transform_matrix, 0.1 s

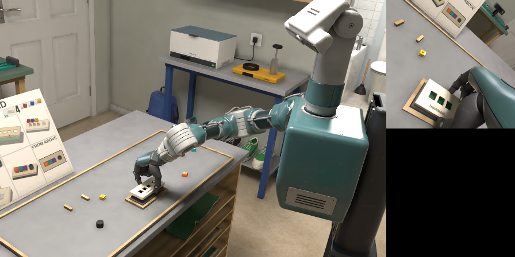R 501 -90 48, 1 0 -100, 97 -26 1, 32, tips 15 12 125, 15 75 125, 6 44 66, -10 41 59, -21 40 53. Base. Camera 90 878 762, 25 -87 -43, -95 -31 8
matrix: 0.255 0.967 0.007 0.501 0.967 -0.255 -0.003 -0.090 -0.001 0.008 -1.000 0.048; gripper: 0.032; thumb: 0.015 0.012 0.125; index: 0.015 0.075 0.125; middle: 0.006 0.044 0.066; ring: -0.010 0.041 0.059; little: -0.021 0.040 0.053
base: 0.000 0.000 0.000

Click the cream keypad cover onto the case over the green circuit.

matrix: 0.255 0.967 0.007 0.501 0.967 -0.255 -0.003 -0.090 -0.001 0.008 -1.000 0.042; gripper: 0.018; thumb: 0.015 0.020 0.124; index: 0.016 0.068 0.124; middle: 0.006 0.044 0.067
